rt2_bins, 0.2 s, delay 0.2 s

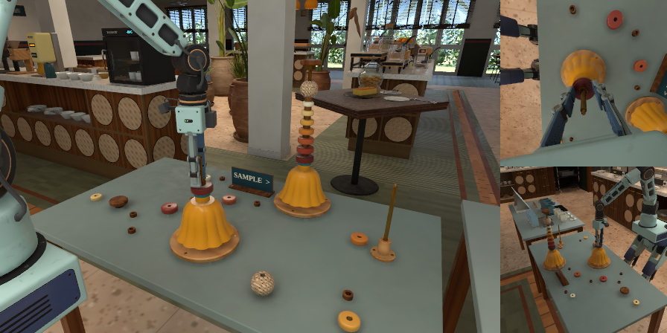R 481 -22 201, 0 0 -100, 92 38 0, 41. Base. Camera -106 -493 524, 81 44 -38, 48 -88 0

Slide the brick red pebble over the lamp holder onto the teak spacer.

0 142 162 112 135 130 122 178 128 128 128
